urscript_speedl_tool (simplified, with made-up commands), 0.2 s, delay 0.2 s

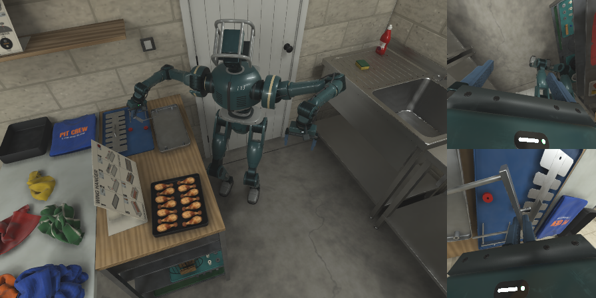R -624 1021 1264, -48 88 -4, -59 -35 -73, 7. L 303 900 839, 0 100 0, -94 0 33, 110. Base. Camera 1998, -4 73 68, 100 6 0

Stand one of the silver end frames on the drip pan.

right: speedl(in_tool([-0.106, -0.055, -0.047, -0.07, -0.46, 0.97]), a=5)
right: rq_move(255)
left: speedl(in_tool([0.000, 0.000, 0.000, 0.00, 0.00, 0.00]), a=5)
left: rq_move(0)
set_base([0.000, 0.000, 0.00])
